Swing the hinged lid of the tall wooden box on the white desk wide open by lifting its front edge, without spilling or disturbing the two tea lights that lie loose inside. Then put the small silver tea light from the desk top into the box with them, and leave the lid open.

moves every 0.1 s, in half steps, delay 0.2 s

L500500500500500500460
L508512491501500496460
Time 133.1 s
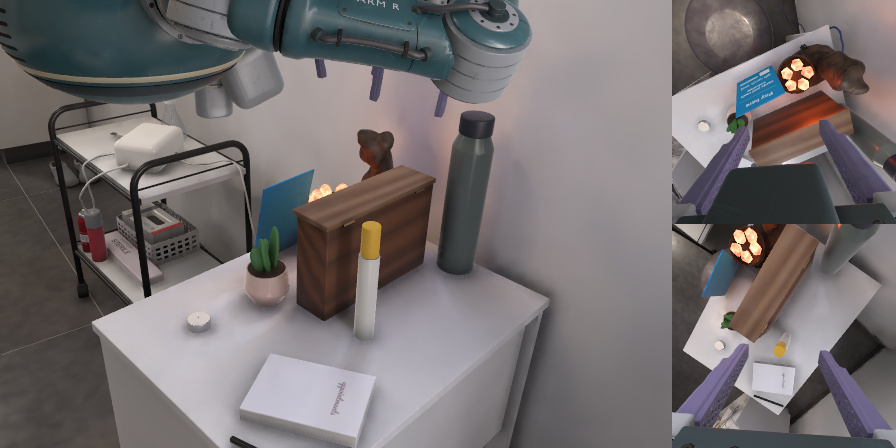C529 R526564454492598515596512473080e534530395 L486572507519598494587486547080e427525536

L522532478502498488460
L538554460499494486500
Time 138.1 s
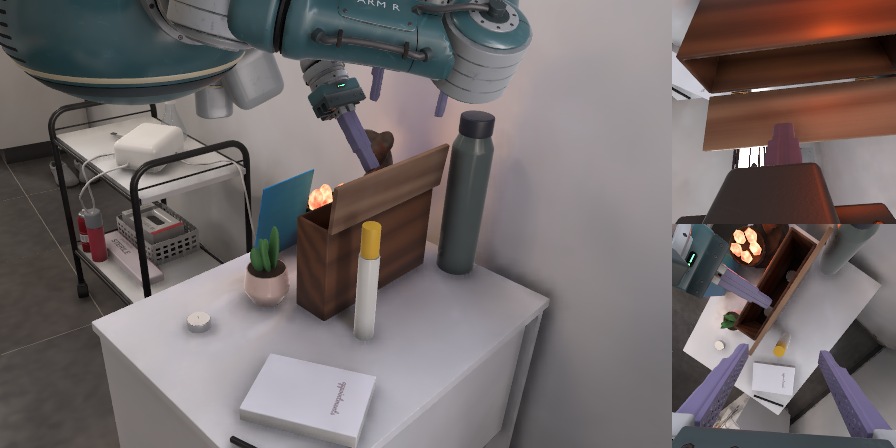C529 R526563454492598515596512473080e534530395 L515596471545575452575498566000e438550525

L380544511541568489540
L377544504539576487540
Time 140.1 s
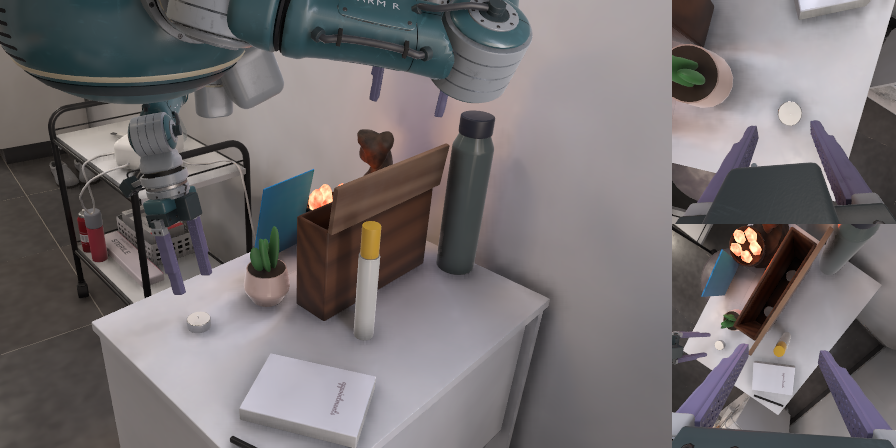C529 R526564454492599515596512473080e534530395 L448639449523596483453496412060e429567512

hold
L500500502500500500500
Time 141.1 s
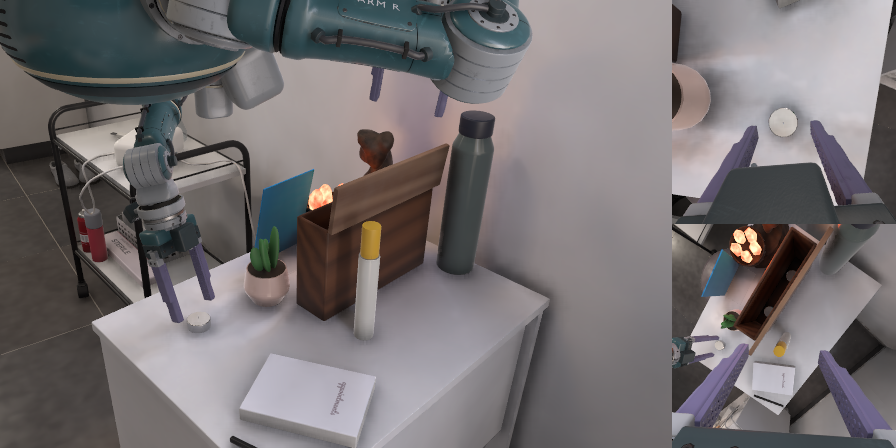C529 R526564454492598515596512473080e534530395 L450649446524596485448500415060e428572506

L502512498
hold
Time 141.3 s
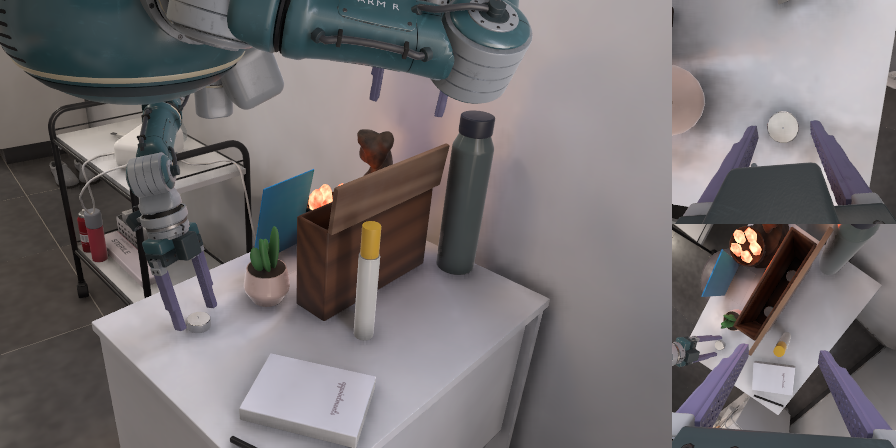C529 R526564454492598515596512473080e534530395 L450651445524596485447500415060e428572505

hold
hold
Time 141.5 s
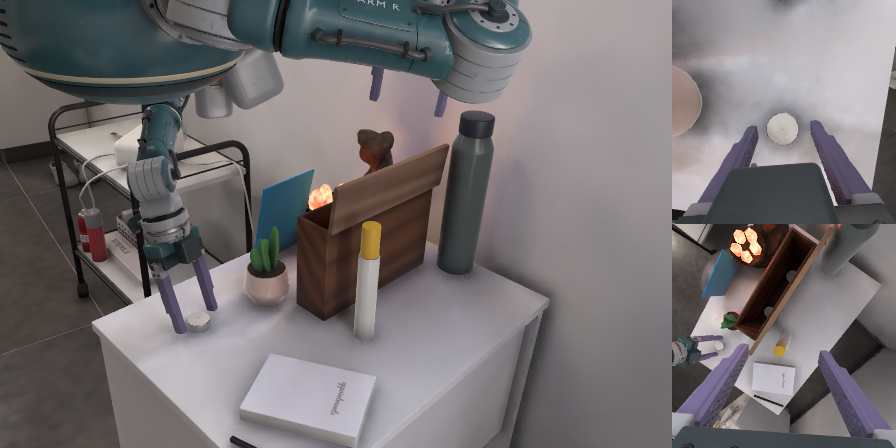C529 R526564454492598515596512473080e534530395 L450652445524596485448500415060e428572505

L500498500500500500473
hold
hold
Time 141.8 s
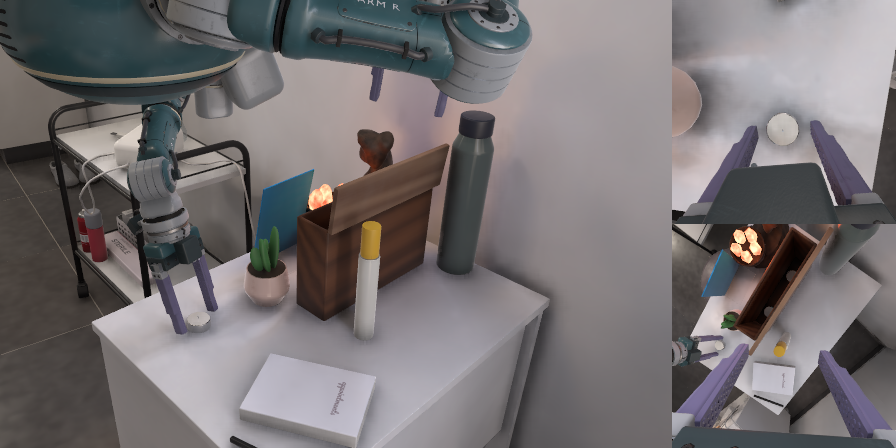C529 R526564454492598515596512473080e534530395 L450652445524596485447500415060e428572505

hold
hold
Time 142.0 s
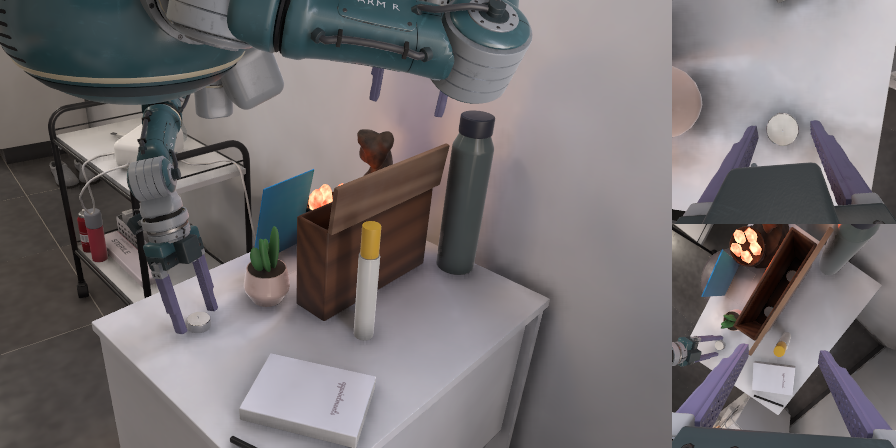C529 R526564454492598515596512473080e534530395 L450652445524596485447500415060e428572505

hold
hold
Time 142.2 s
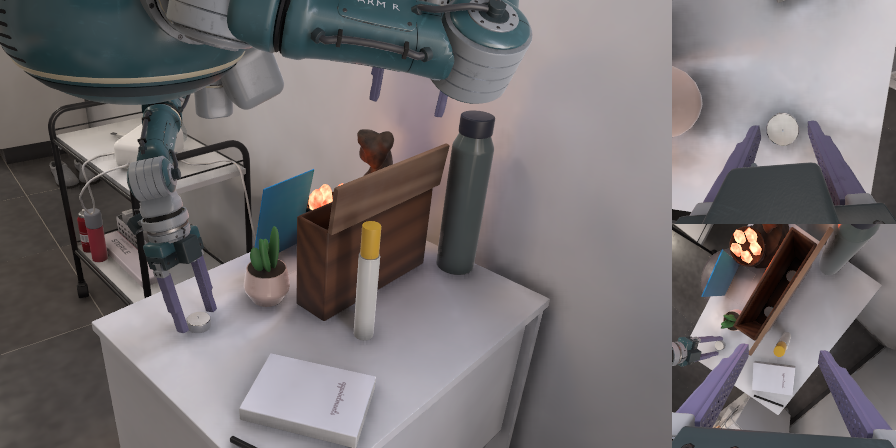C529 R526564454492598515596512473080e534530395 L450652445524596485447500415045e428572505

hold
L500482502498502502500
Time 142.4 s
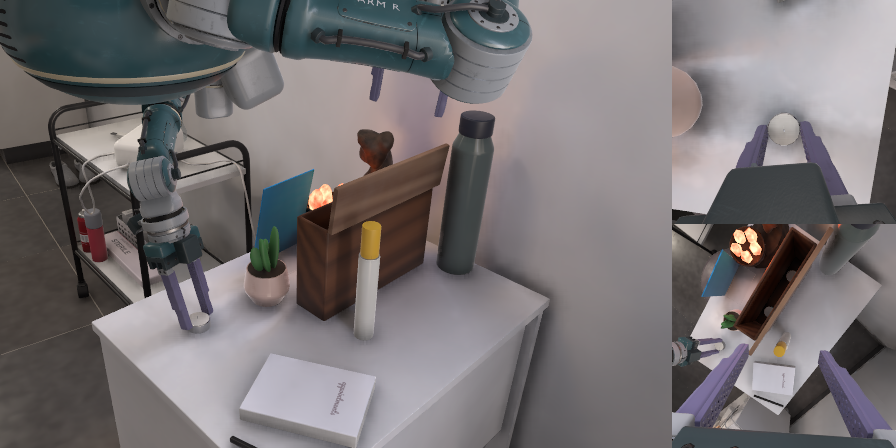C529 R526564454492598515596512473080e534530395 L450652445524596485447500415036e428572505

L501450504495502503500
L506414511489504506500e517462550
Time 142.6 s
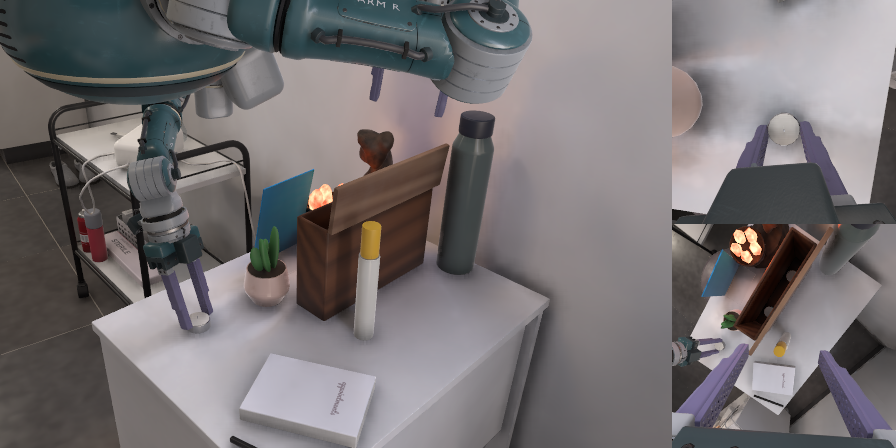C529 R526564454492598515596512473080e534530395 L450651445524596485447499415036e428572505

L513390517480504511500e524440571
L522378526472504517500e527416584
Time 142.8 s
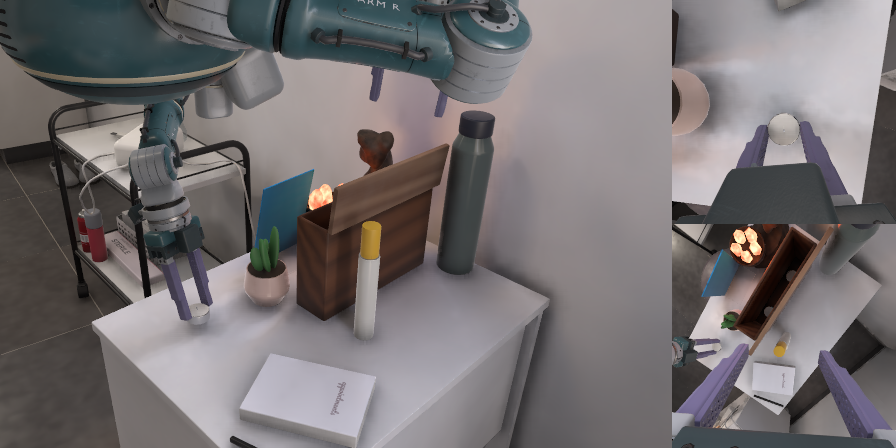C529 R526564454492598515596512473080e534530395 L451643446522596481446496416036e429569510

L532378534470504521500e525398586
L546384539472504521500e527384576
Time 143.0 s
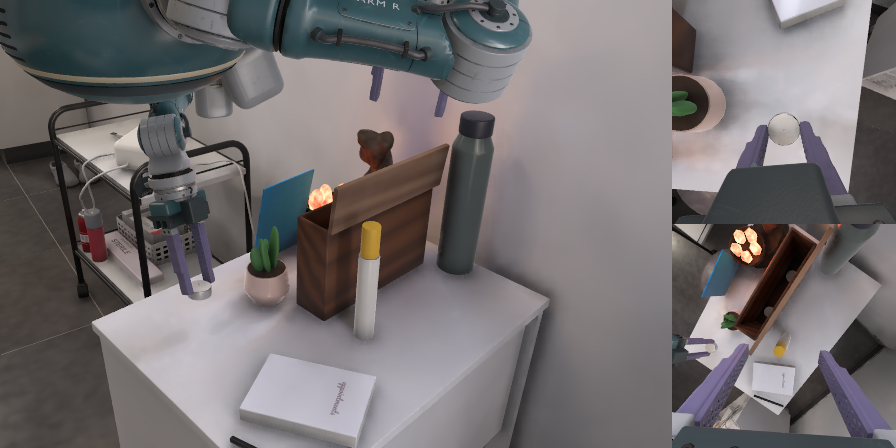C529 R526564454492598515596512473080e534530395 L452631449517595473446486417036e432561518

L561392544474504522500
L579404549481504517500
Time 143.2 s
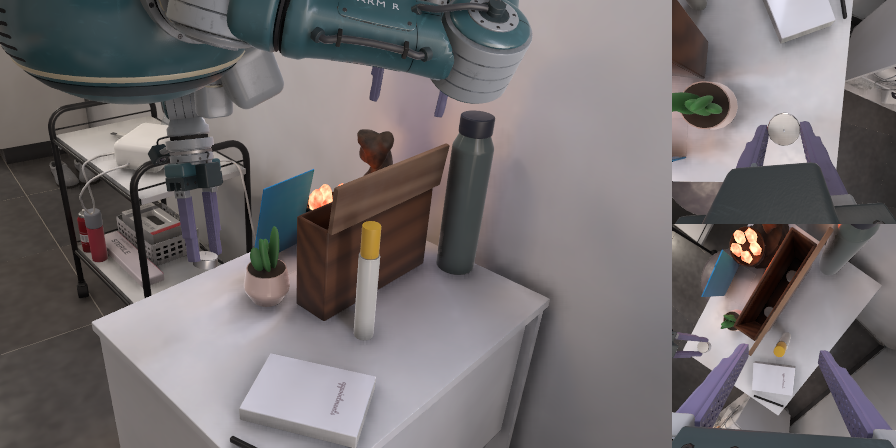C529 R526564454492598515596512473080e534530395 L456620453510593464446474420036e434551526

L596420552488506512500
L609436550499508506500
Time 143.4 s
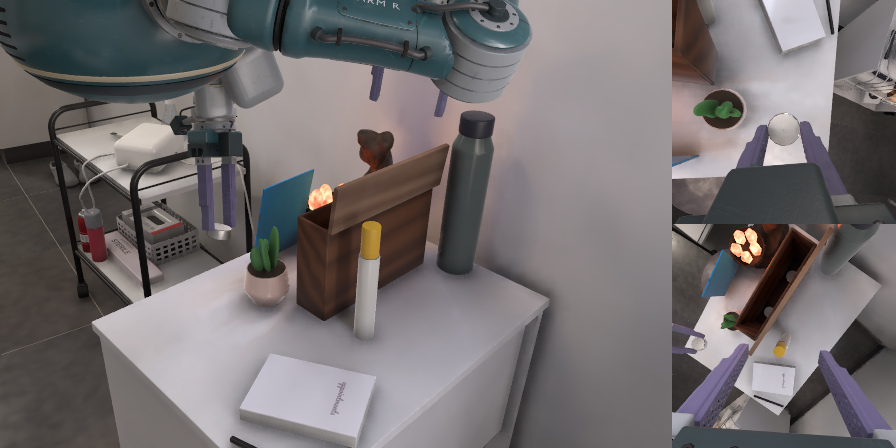C529 R526564454492598515596512473080e534530395 L463610458503590457447465423036e437539530

L619452550510510502500
L623470549519512495500
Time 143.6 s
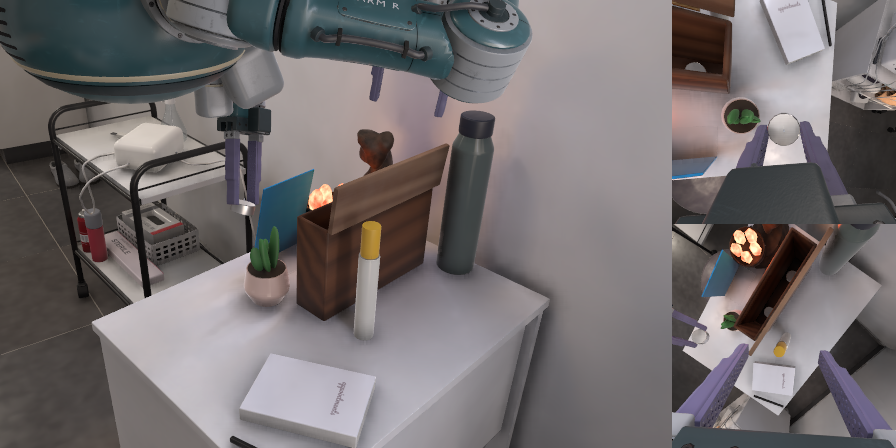C529 R526564454492598515596512473080e534530395 L473604463500590456446463425036e441532530

L625486549528514493500
L624498547535514488500
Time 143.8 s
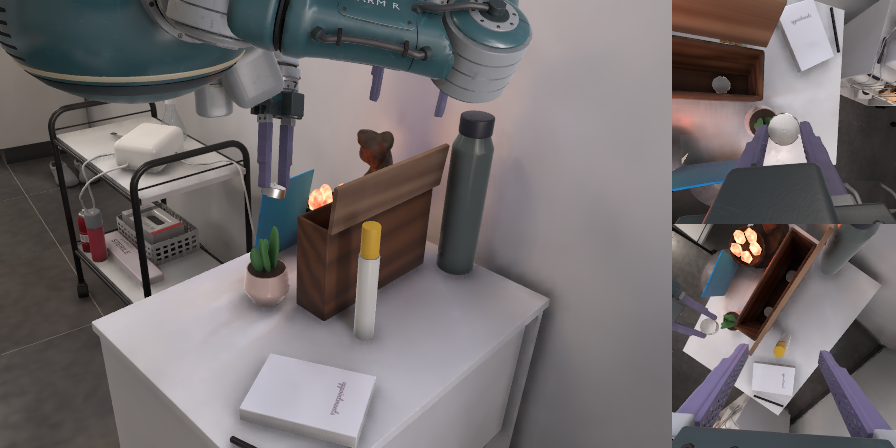C529 R526564454492598515596512473080e534530395 L485600468498592461442467425036e447529527

L620508544539516487500
L607512538537514484500
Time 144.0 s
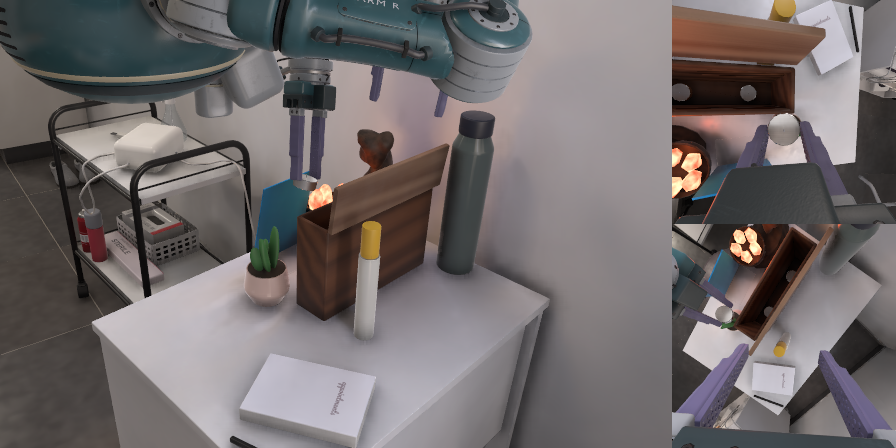C529 R526564454492598515596512473080e534530395 L497600472499596471438477425036e455527522

L586514530533512488500
L557512521524508490500e533496455
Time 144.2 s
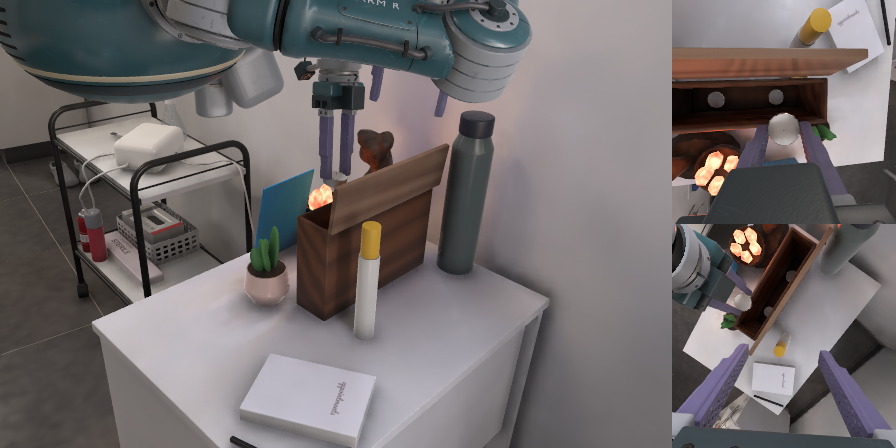C529 R526564454492599515596512473080e534530395 L508601476502599483433489427036e462527515

L528508511e516494477
hold
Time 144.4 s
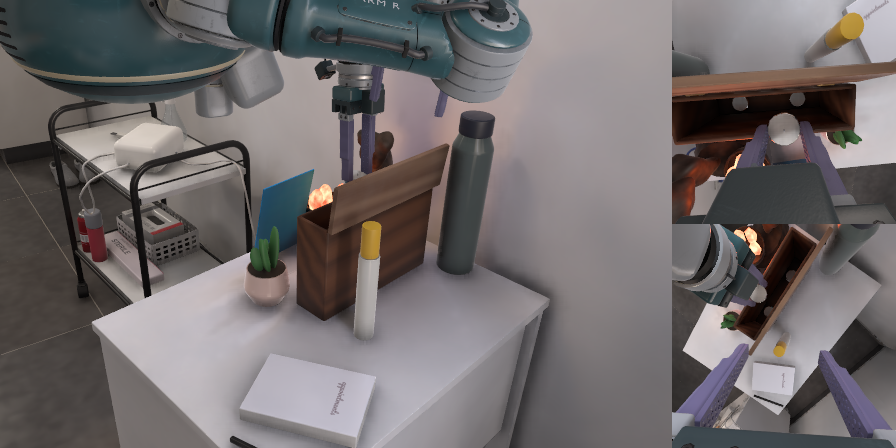C529 R526564454492599515596512473080e534530395 L515602478504600492430497428036e466526510

hold
hold
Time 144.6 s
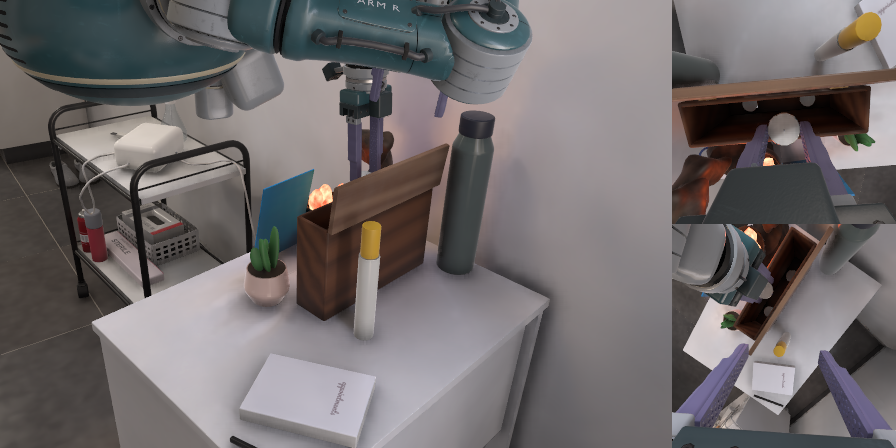C529 R526563454492598515596512473080e534530396 L516602479506600493430499428036e466526509

L500534500502500500500
L502568500
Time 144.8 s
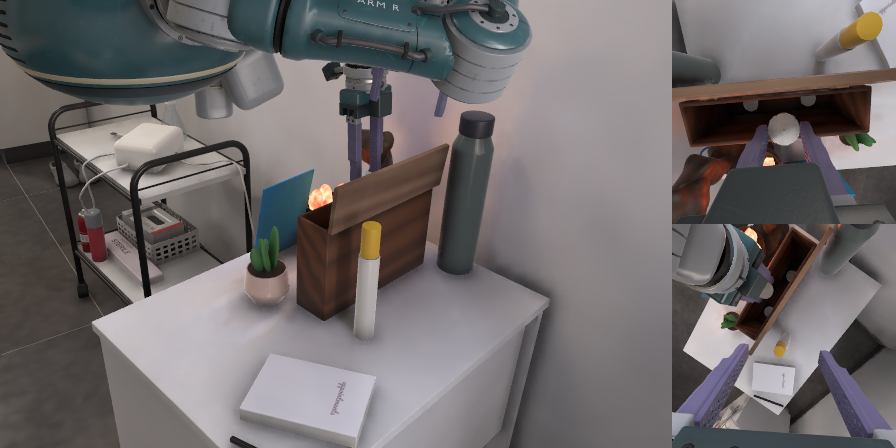C529 R526563454492598515596512473080e534530395 L516602479506600493430499428036e466526509

L502592498
L502598500502498498500
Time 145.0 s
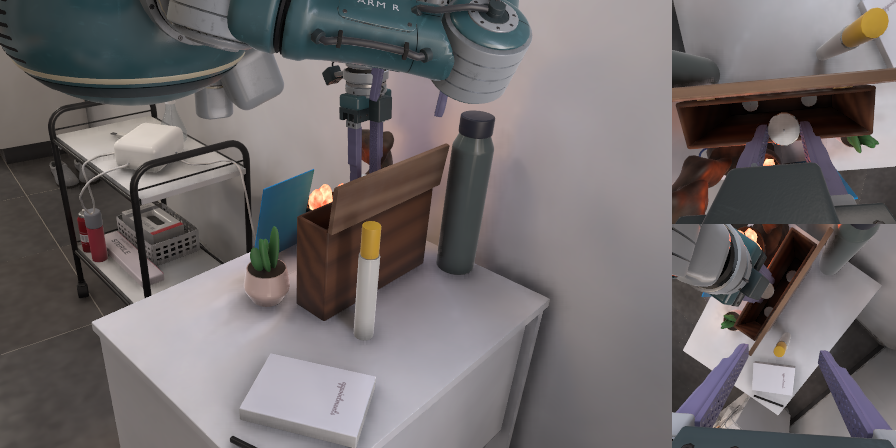C529 R526564454492598515596512473080e534530395 L516608479505600494430499428036e467530507

L502600500
L500596500
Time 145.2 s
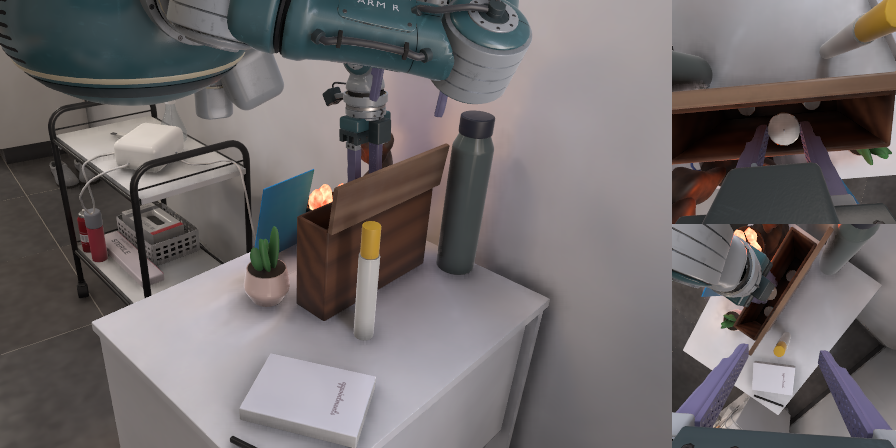C529 R526564454492598515596512473080e534530396 L516618479505600494430499428036e467536504

L502582500
L502568500
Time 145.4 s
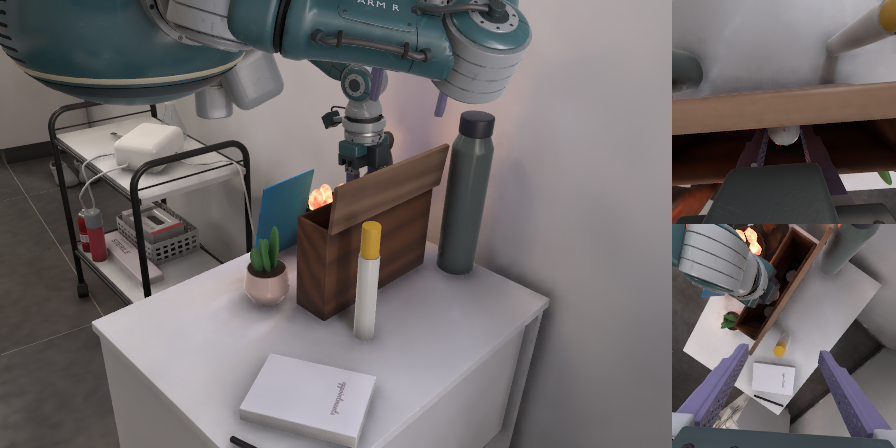C529 R526564454492598515596512473080e534530396 L516627479505600495431500428036e467542500

L502548500
L500532500
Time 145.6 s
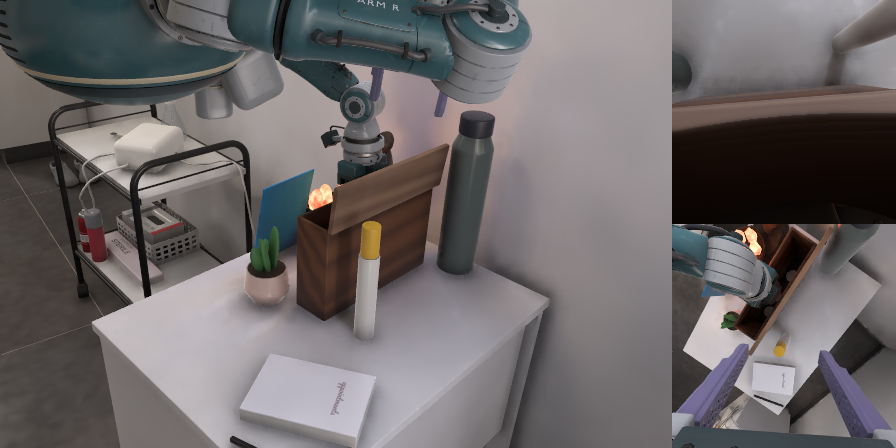C529 R526564454492598515596512473080e534530396 L516634479505600495431500428036e466547495

L500516500
hold
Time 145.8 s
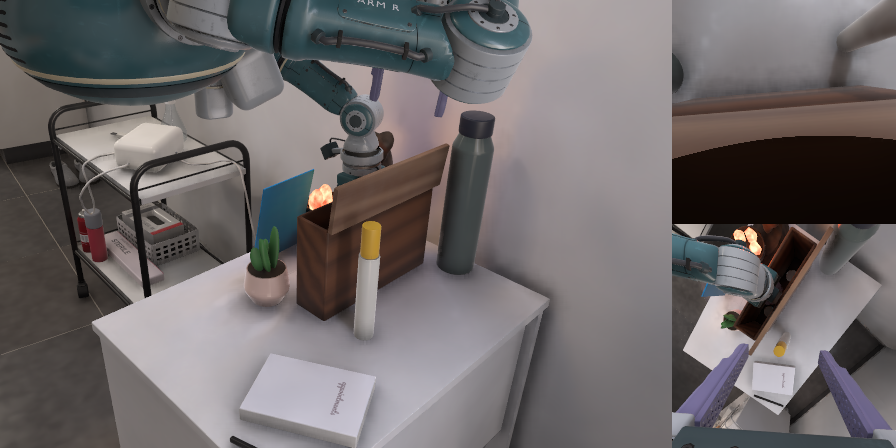C529 R526564454492598515596512473080e534530396 L516638479506600495431500428036e466550492

hold
L500500500
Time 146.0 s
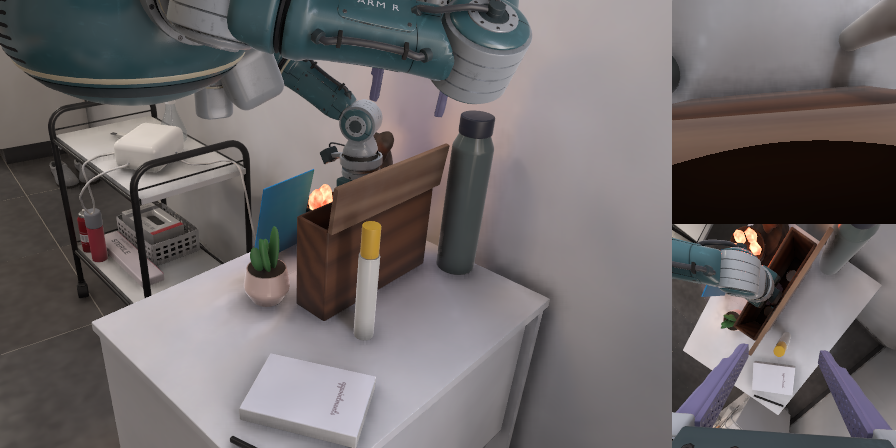C529 R526564454492598515596512473080e534530396 L516639479506600495431500428036e466550491

hold
hold
L500500500500500500522
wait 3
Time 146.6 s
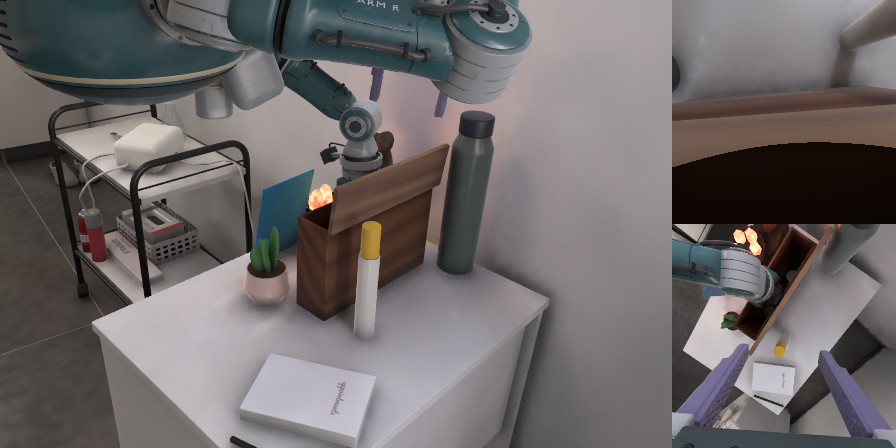C529 R526564454492598515596512473080e534530395 L516639479506600495431500428036e466550491

hold
hold
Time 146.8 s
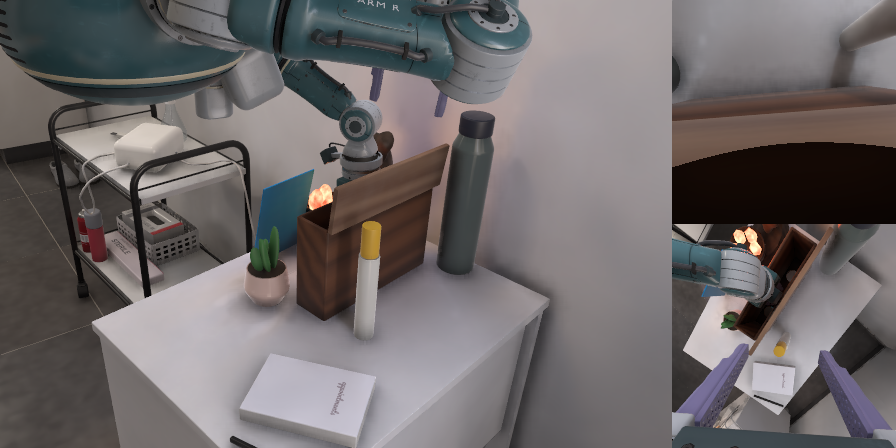C529 R526564454492598515596512473080e534530395 L516639479506600495431500428047e466550491

hold
hold
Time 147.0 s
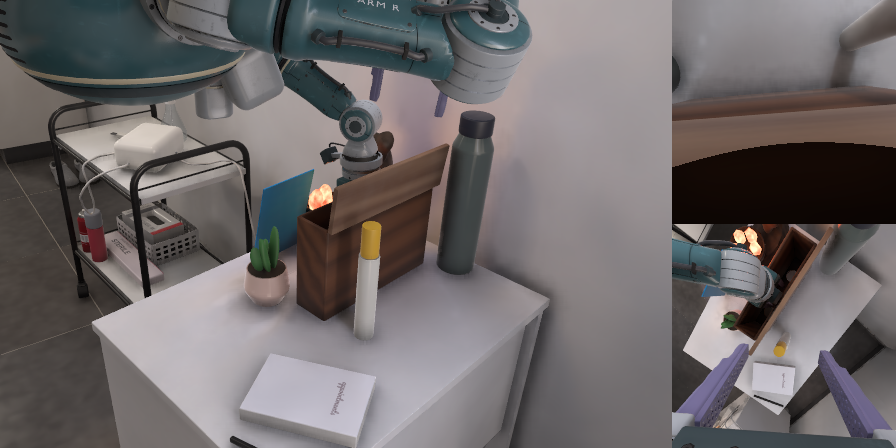C529 R526564454492598515596512473080e534530395 L516639479506600495431500428058e466550491

L502482500
L502452500e507460542
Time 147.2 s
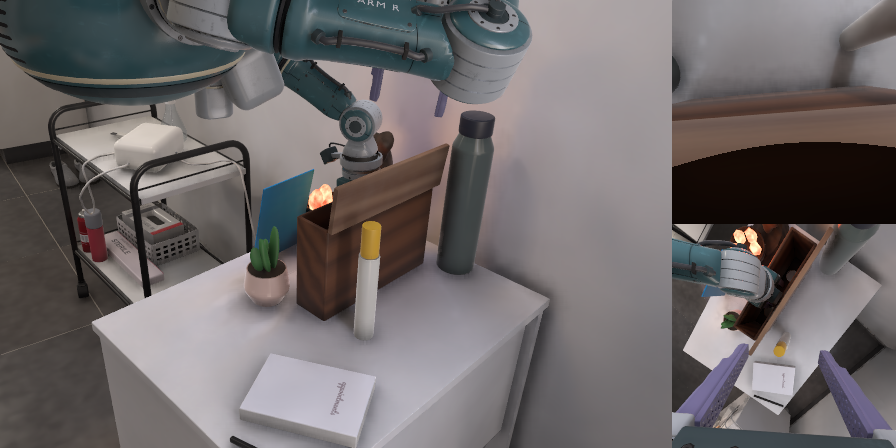C529 R526564454492598515596512473080e534530395 L516639479506600495431500428058e466550491

L500422502
L498402502
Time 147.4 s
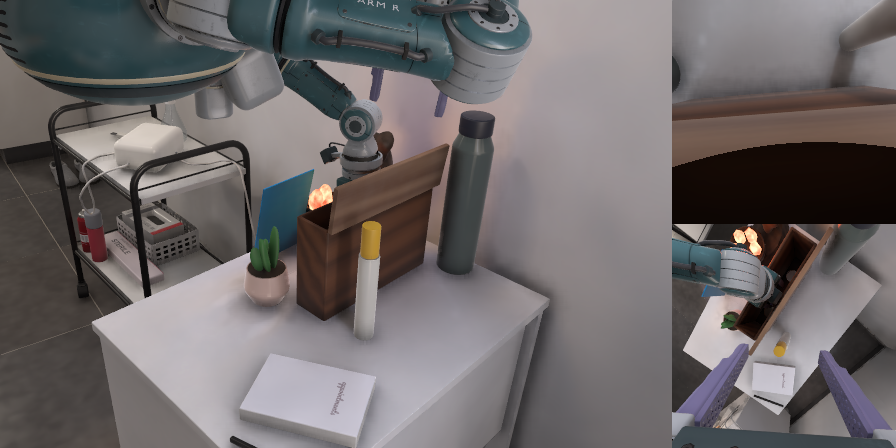C529 R526564454492598515596512473080e534530395 L516637479506600495431500428058e466547495

L498394500
L498390500
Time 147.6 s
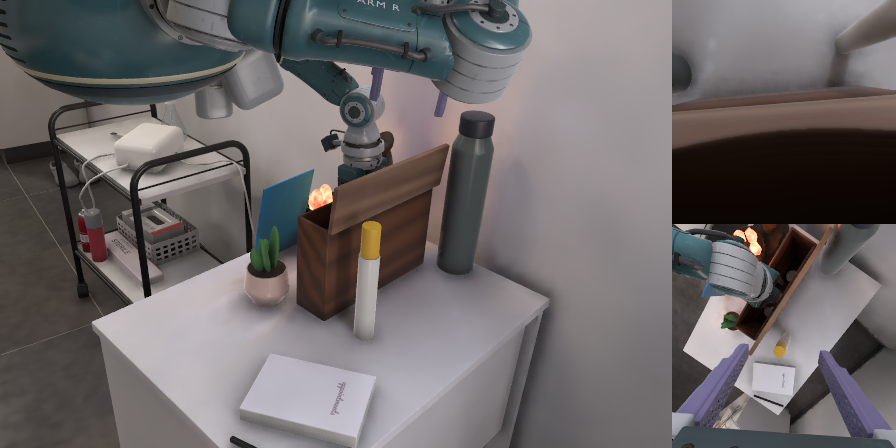C529 R526563454492598515596512473080e534530395 L516628479506600495431501428058e467540501

L489394504498500498500
L476400508496500489500e472426564
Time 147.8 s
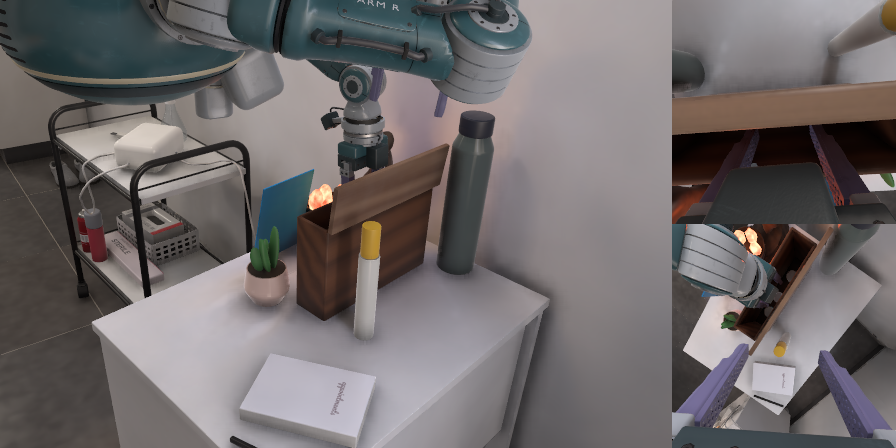C529 R526564454492598515596512473080e534530395 L516618479506600495431501428058e467534506

L457416515495500481500e449432580
L437438521494500475500
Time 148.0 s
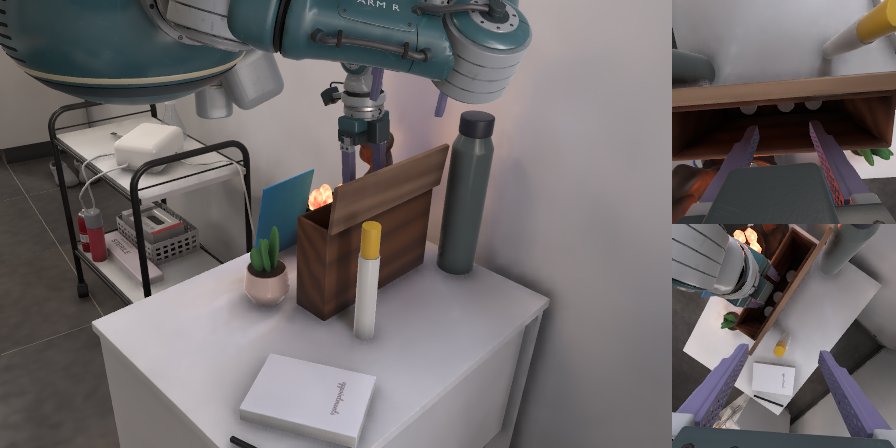C529 R526564454492598515596512473080e534530395 L515607480508600495431502428058e464527512

L431460522495498473500
L436476519494498475500
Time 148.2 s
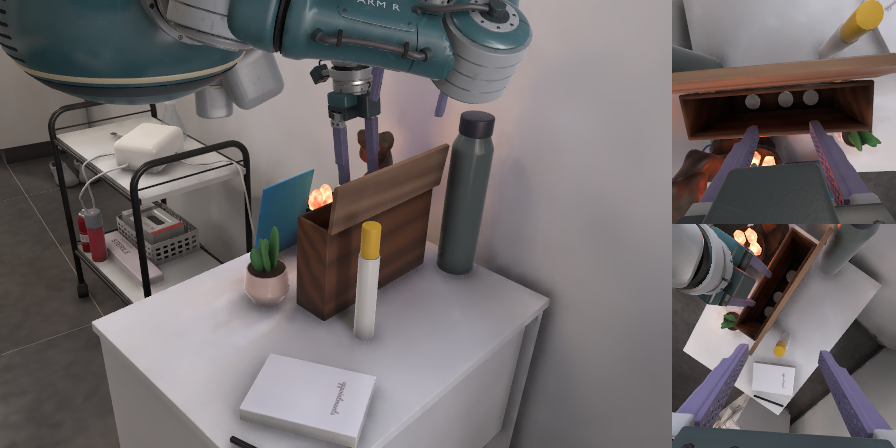C529 R526563454492598515596512473080e534530395 L510600481516599494431507428058e458521520

L455488512495500483500
L477496506
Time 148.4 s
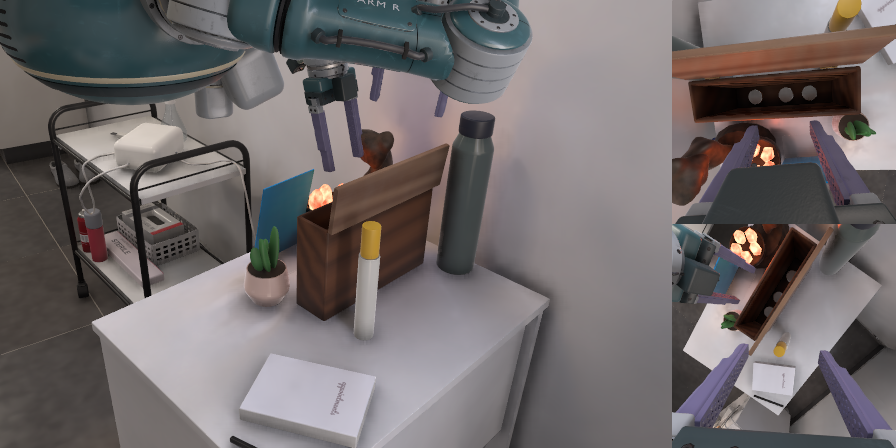C529 R526564454492598515596512473080e534530395 L503596483525596493433512427058e450519527

L494500501498500498500
hold
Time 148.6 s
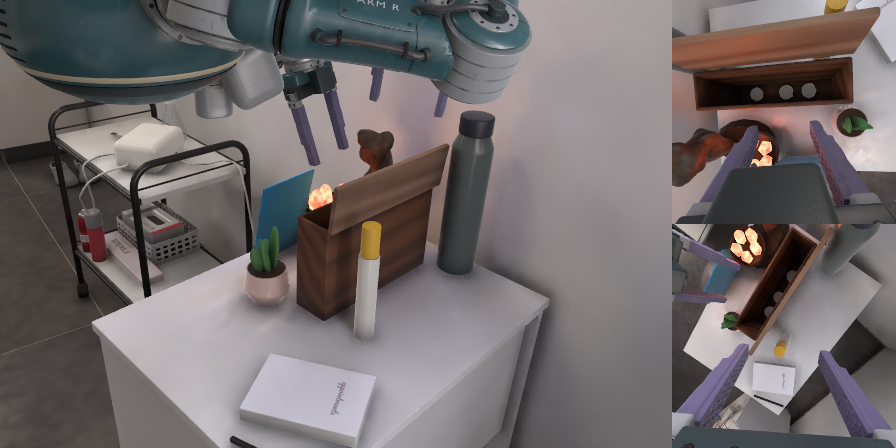C529 R526564454492598515596512473080e534530395 L499595484531595491433515427058e446519529

hold
hold
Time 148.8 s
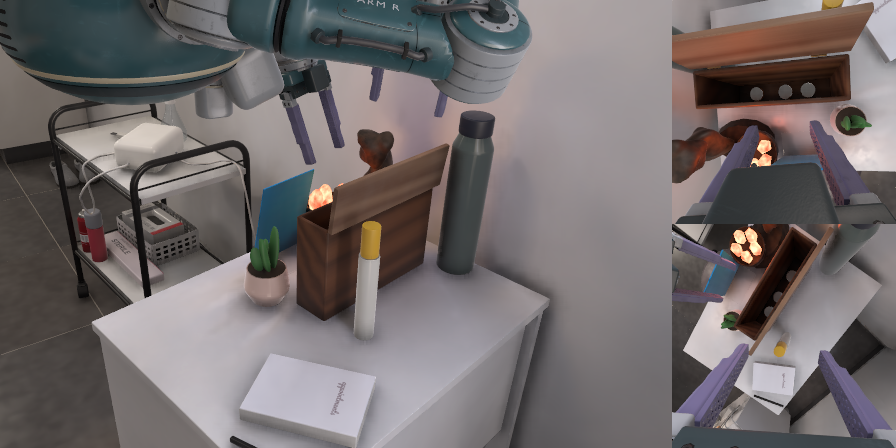C529 R526564454492598515596512473080e534530395 L499595484531595491433515427058e446519529

hold
hold
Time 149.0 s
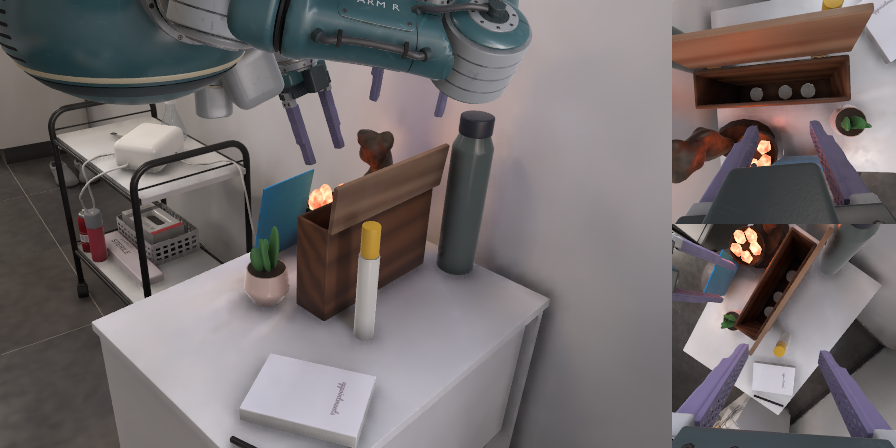C529 R526564454492598515596512473080e534530395 L499595484531595491433515427058e446519529

hold
hold
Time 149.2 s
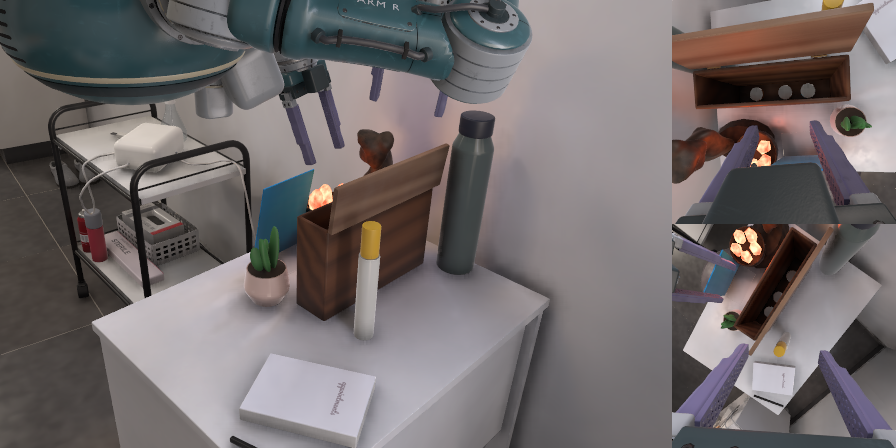C529 R526564454492598515596512473080e534530395 L499595484531595491433515427058e446519529

hold
hold
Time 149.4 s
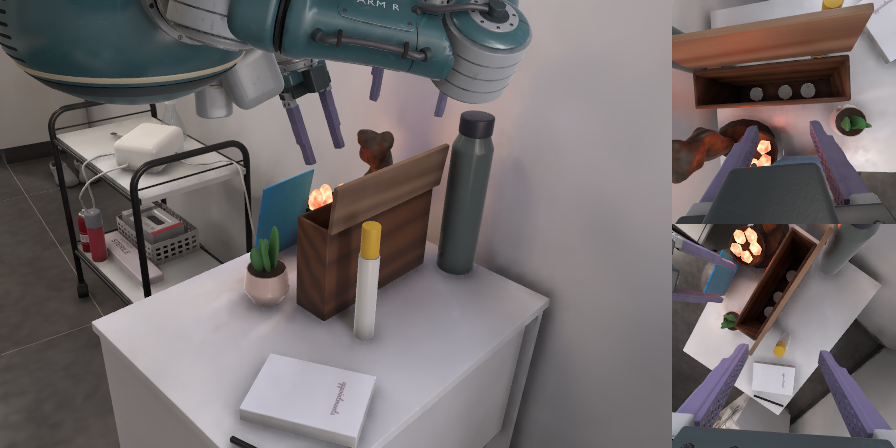C529 R526564454492598515596512473080e534530395 L499595484531595491433515427058e446519529

hold
hold
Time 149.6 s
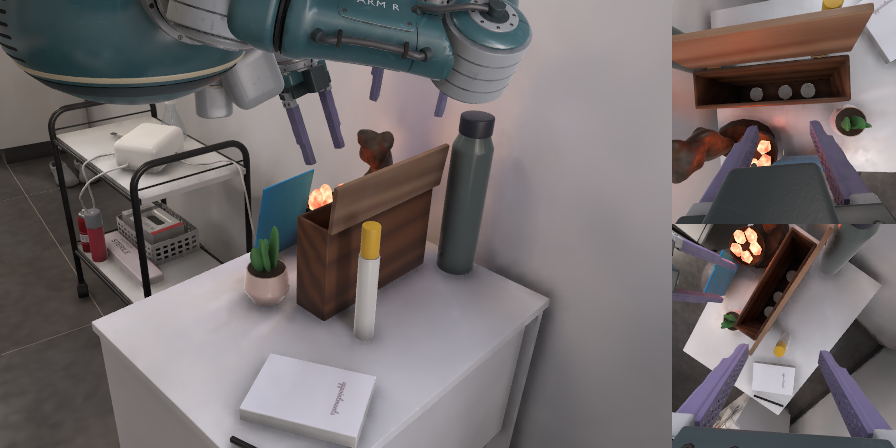C529 R526564454492598515596512473080e534530395 L499595484531595491433515427058e446519529

done
